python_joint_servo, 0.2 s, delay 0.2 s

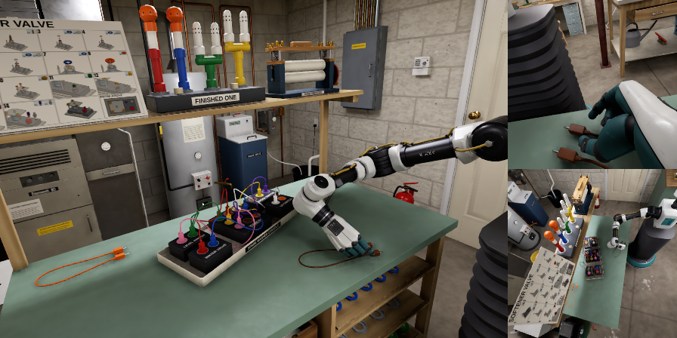R joints 0 67 97 121 -102 -40, 255 -369 32, -66 26 -71, 38 93 0, 16, tips 15 25 124, 15 68 126, 7 43 74, -10 40 66, -21 39 60. Torso joints 326. Base. Camera 899 86 547, -49 -81 -32, -85 53 -6
arm.servo_j([-0.008, 1.177, 1.690, 2.120, -1.777, -0.696])
arm.gripper.move(0.016)
arm.move_thumb(0.015, 0.025, 0.124)
arm.move_index(0.015, 0.068, 0.126)
arm.move_middle(0.007, 0.043, 0.074)
arm.move_ring(-0.010, 0.040, 0.066)
arm.move_little(-0.021, 0.039, 0.060)
torso.move(0.326)
base.move(0.000, 0.000, 0.000)

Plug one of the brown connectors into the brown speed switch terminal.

arm.servo_j([-0.103, 1.202, 1.722, 2.130, -1.704, -0.746])
arm.gripper.move(0.015)
arm.move_little(-0.022, 0.039, 0.059)
